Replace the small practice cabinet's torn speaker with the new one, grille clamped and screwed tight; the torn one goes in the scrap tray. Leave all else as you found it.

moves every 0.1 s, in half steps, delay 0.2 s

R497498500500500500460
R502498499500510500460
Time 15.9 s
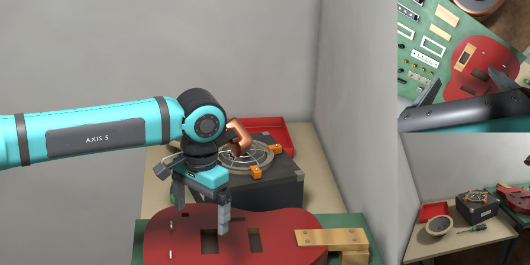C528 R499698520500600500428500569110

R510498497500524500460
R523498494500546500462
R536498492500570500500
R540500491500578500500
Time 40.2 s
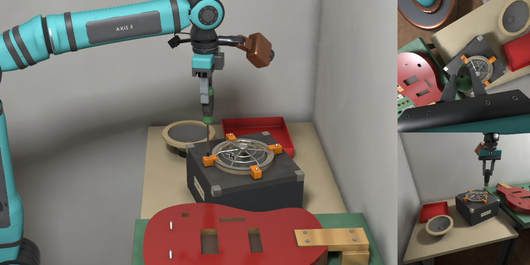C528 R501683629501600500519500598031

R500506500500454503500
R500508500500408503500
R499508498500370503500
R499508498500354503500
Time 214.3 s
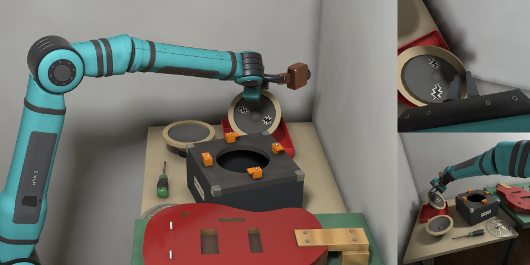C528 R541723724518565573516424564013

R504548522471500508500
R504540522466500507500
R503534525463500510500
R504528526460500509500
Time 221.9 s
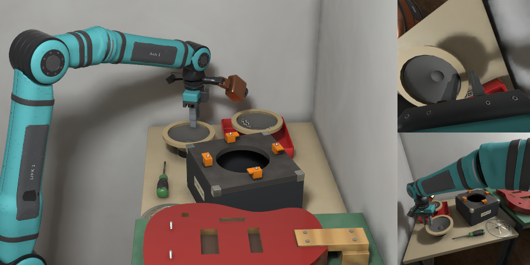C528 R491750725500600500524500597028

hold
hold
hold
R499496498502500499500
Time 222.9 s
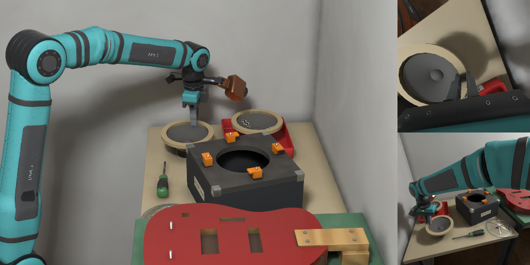C528 R491749724501600505524494597013

R493460466542500490500
R491458460545500487500
R490456455550500487500
R488456452550500487500
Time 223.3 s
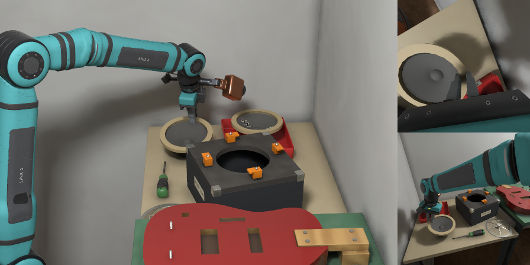C528 R490744720506597525523474594013

R487456448551500486500
R486452446550500487500
R485446444550500487500
R489432444543502489500
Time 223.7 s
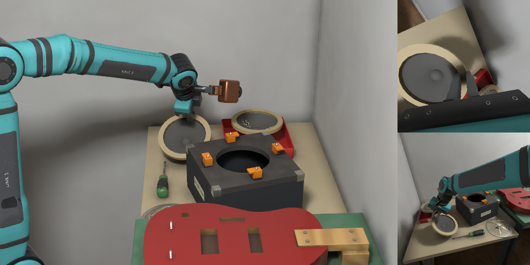C528 R488738713512585551520447583013

R495414445537502490500
R505400445529504492500
R517390441518504494500
R529386437509506496500
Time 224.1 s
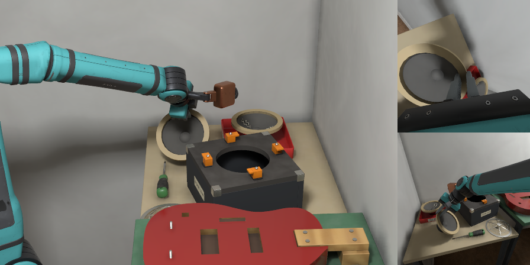C528 R487728705517570570517428567013

R538384433505508497500
R544382431503510498500
R548380429502510499500
R550386425500510500500
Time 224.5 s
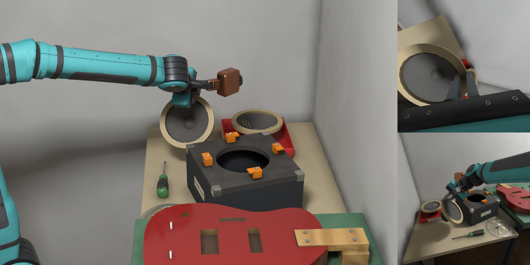C528 R491711696521565573518424563013

R553396420500512500500
R560414412502512499500
R566432403502512499500
R573452396500510500500
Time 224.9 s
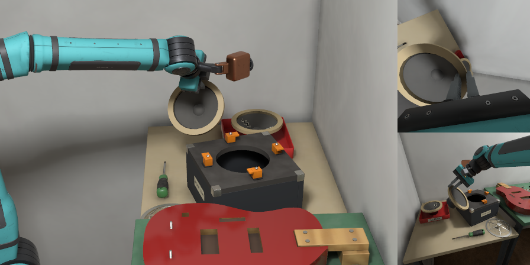C528 R499695684525565572521424561013

R577466388500510500500
R579472384500510500500
R580476381500512500500
R578478385500512500500
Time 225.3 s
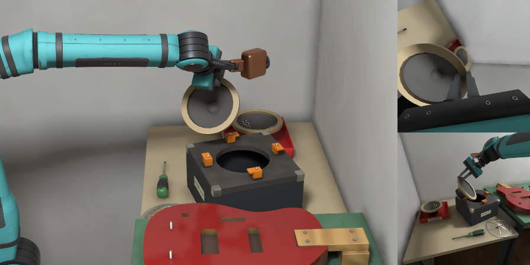C528 R511687668529565571525424560013

R574480390500510500500
R564482407500508500500
R549486428500506500500
R531490453
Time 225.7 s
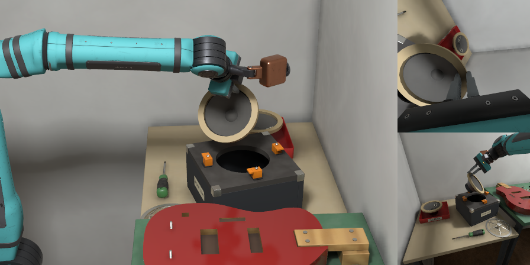C528 R523684650533565569528424558013

R514492475
hold
hold
hold
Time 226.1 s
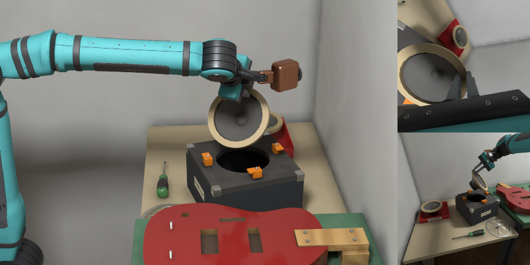C528 R528684643534565568529424558013

hold
hold
hold
R494494502
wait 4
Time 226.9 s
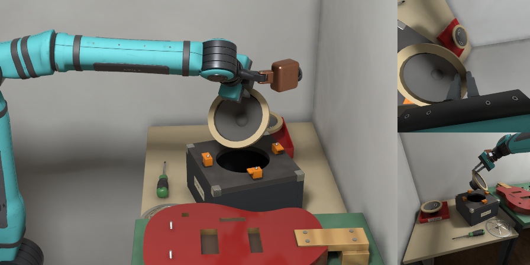C528 R528684643534565568529424558013

R499502498
R500510497
R503526498498500501500
R504540502494500502500
R503550505489500505500
R504556509486500508500
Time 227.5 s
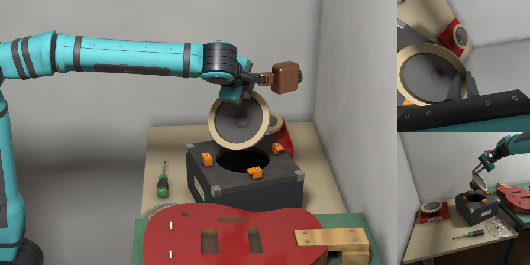C528 R529686643534565568529424558013

R504560512483500510500
R505562514478500511500
R504562517475500513500
R506558518470500514500
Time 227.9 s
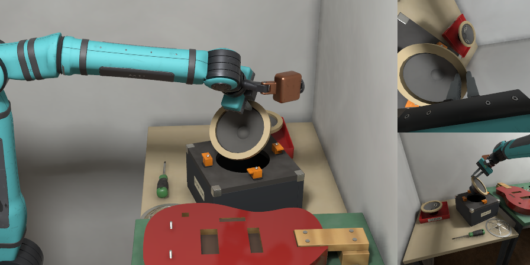C528 R530695644532570564532429563013

R506556518469500515500
R507554520467500516500
R507552520466500517500
R507548520466500517500
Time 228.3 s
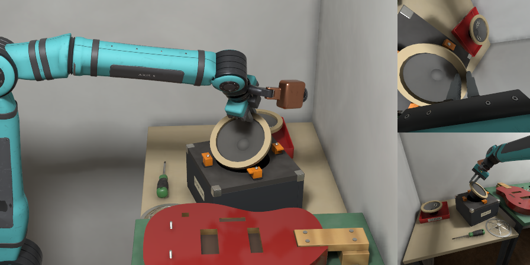C528 R531705647526581552536441572013

R507546520466500517500
R506546518466500517500
R504546517464500518500
R505546514464500518500
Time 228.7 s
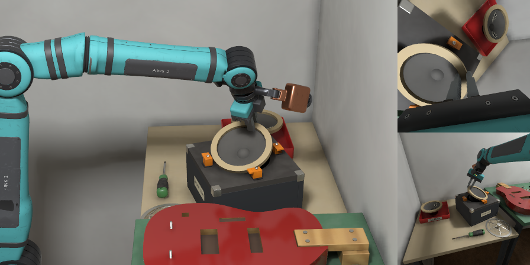C528 R533714650518591537541459581013

R504546512466500517500
R503544510467500516500
R500540507470500514500
R499536506473500514500
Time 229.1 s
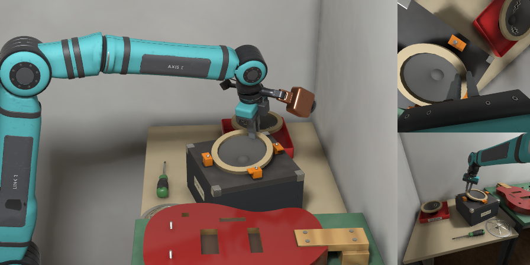C528 R534722652509598518544479587013

R498526504481500511500
R500518503486500508500
hold
hold
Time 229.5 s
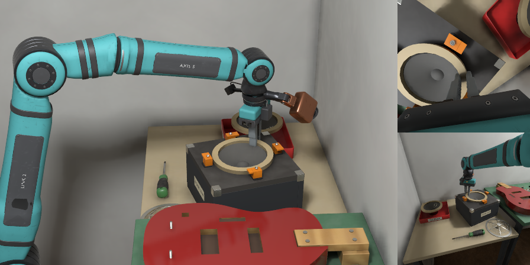C528 R534729653501600503545497589013

hold
hold
R497500500500500500527
hold
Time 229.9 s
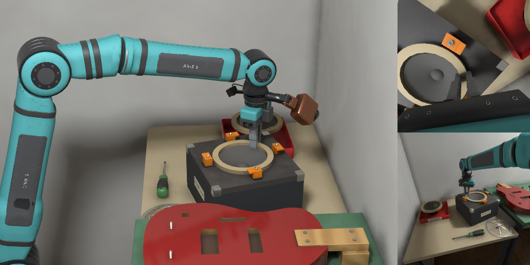C528 R535730653500600500545500589013

hold
hold
hold
R497492502
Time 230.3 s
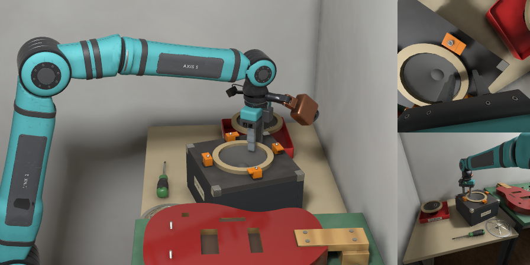C528 R535731653500600500545500589040

R496482501500498500500
R488470494500488500500
R474460481500474500500
R452458463500446500500
R426460445500420500500
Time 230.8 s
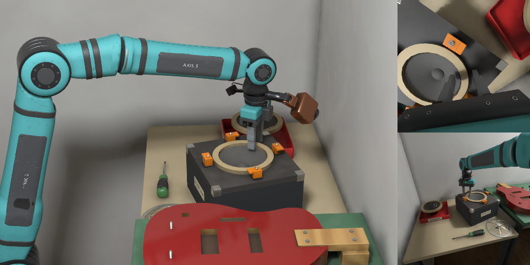C528 R534729653500600500544500590040

R404464428500394500500
R392470418500378500500
R384478411500368500500
R382482410501364502500
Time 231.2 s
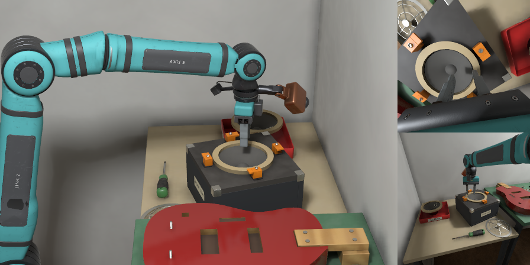C528 R525723646500600500509500600040

R379490410501362502500
R379498414501362502500
R384516421500362500500
R391538430500362500500
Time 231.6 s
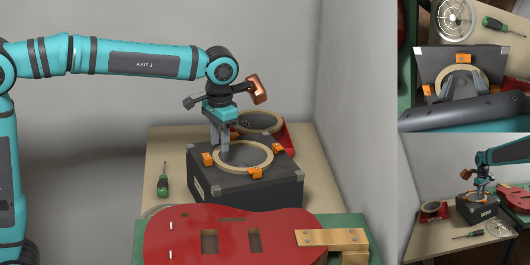C528 R507720632500600500441500581040

R402566439500362500500
R414594449498360501500
R424610456498364501500
R434614463498372501500
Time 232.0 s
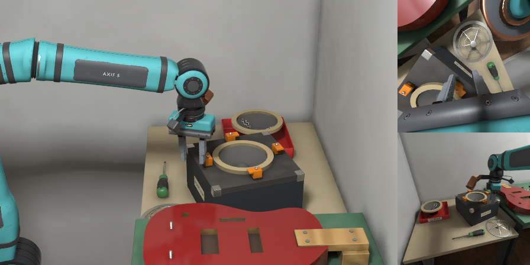C528 R490725620501600500402501519040

R445598471500392500500
R458574479500418500500
R472546485500448500500
R485524493498472501500
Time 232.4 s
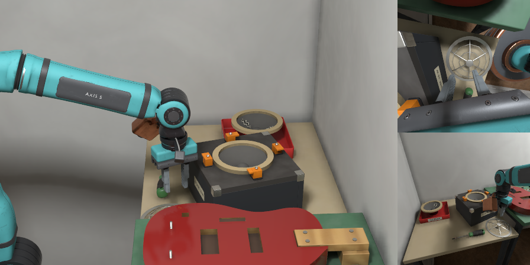C528 R480742614500600500413500451040

hold
hold
hold
hold
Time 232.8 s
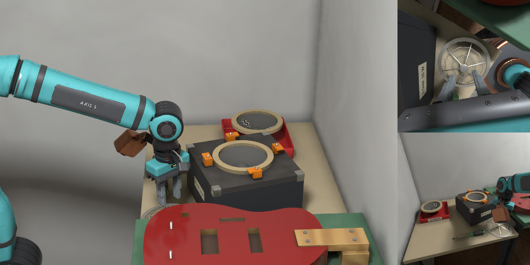C528 R476749612500600500427500432040

hold
hold
R499496498
hold
hold
R499498498
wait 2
R500508500
R498520501
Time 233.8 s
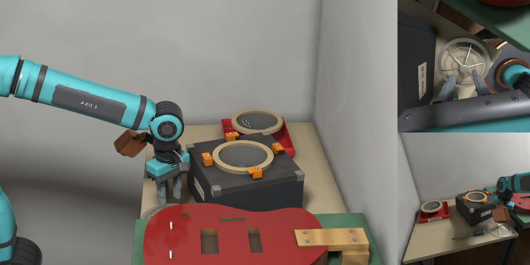C528 R476748612500600500427500432040

R498538501
R497548500
R499552498
R497548500
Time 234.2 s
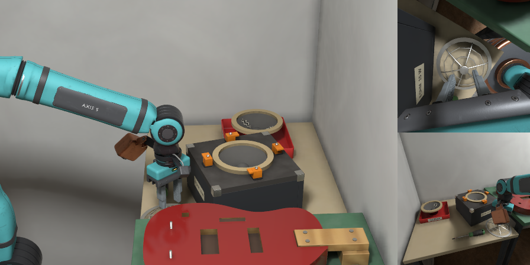C528 R477752612500600500427500432040

R499536498
R497526500
hold
hold
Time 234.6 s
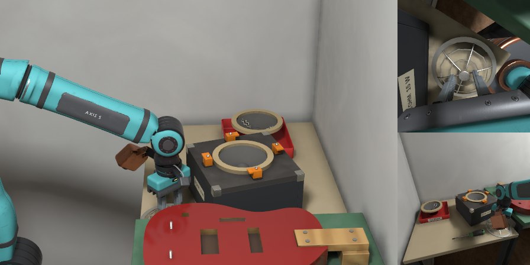C528 R476760612500600500427500432040

hold
hold
R500498500502500499460
hold
hold
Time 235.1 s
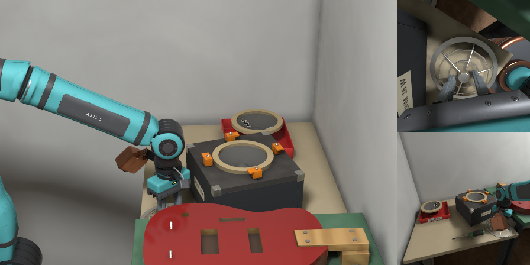C528 R476761612500600500427500432040

R497498500500500500500
hold
R497494500
R497488500
R498472501
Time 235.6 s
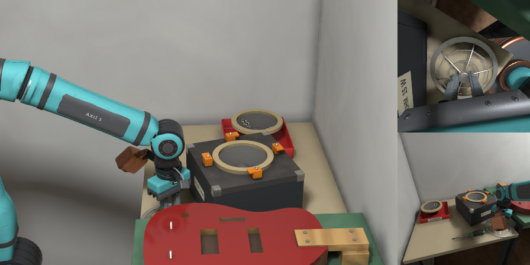C528 R476761612500600500427500432025

R500452500
R500424500
R499398498
R497374500
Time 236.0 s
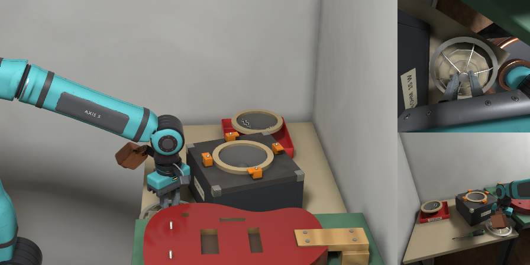C528 R477757612500600500427500432025

R497358500
R501352502
R508356504
R524374513
